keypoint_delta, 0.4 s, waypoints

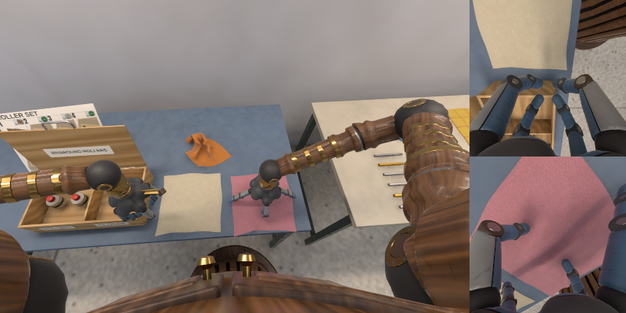R 125 905 318, 0 100 0, 6 0 -100, 102, tips 0 -61 179, 146 0 157, 0 60 178, -142 0 161. L -340 765 234, 1 100 0, 75 -1 -66, 33, tips 0 27 179, 27 0 179, 0 -26 178, -27 0 179. Base. Camera 923, 0 86 52, 100 0 0

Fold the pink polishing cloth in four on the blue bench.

R501505500503501462498501538t500518496i491500507m500476495r506500505 L500500500503500497497500503t500500500i500500500m500499499r500500500 B500500500
